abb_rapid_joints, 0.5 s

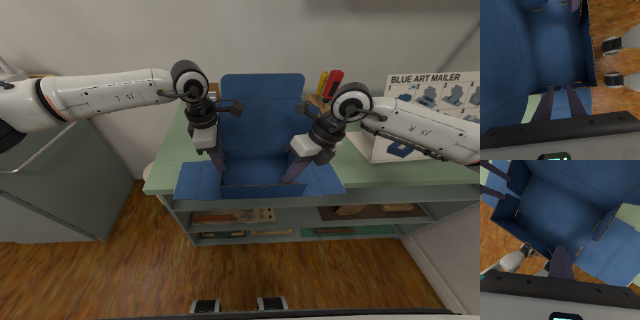R joints 78 50 -75 110 -88 85 37, 431 -153 57, 0 26 -97, 38 -89 -24, 0. L joints 95 25 -93 93 -87 80 -22, 491 48 78, 9 -14 -99, -100 0 -9, 32. Torso joints 305. Base. Head -2 47. Camera 148 -2 454, 68 -2 -73, -3 -100 0
T_ROB_R: MoveAbsJ [77.7,49.8,-75.3,110.3,-88.2,84.6,36.8], vmax, fine, tool0;
T_ROB_R: g_MoveTo 0.0;
T_ROB_L: MoveAbsJ [95.3,25.2,-92.7,93.4,-87.1,79.8,-22.1], vmax, fine, tool0;
T_ROB_L: g_MoveTo 32.4;
Set_torso [305.3];
Set_base [0.0,0.0,0.0];
Set_head [-1.7,47.0];

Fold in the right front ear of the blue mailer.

T_ROB_R: MoveAbsJ [77.1,60.4,-74.9,106.2,-86.2,82.7,9.2], vmax, fine, tool0;
T_ROB_R: g_MoveTo 15.0;
T_ROB_L: MoveAbsJ [94.4,22.4,-93.2,91.3,-87.2,79.8,-21.4], vmax, fine, tool0;
T_ROB_L: g_MoveTo 34.3;
Set_torso [304.0];
Set_head [-1.6,47.0];
